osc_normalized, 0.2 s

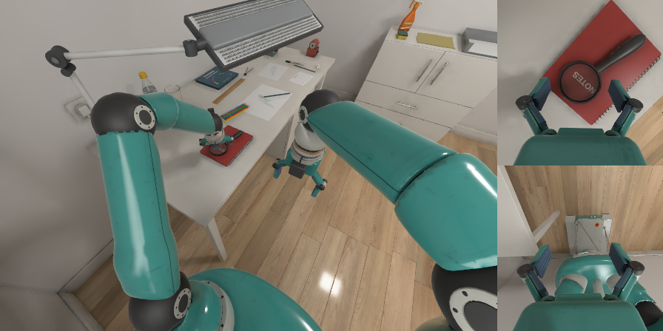R 431 85 201, 0 0 -100, 0 -100 0, 96. L 550 464 47, 38 32 -87, 65 -76 0, 96. Camera 125 40 641, 52 33 -79, 53 -85 0

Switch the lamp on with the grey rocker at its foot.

[0.000, 0.000, 0.000, 0.000, 0.000, 0.000, -1.00, 0.000, -0.001, 0.097, 0.000, 0.000, 0.000, -1.00]
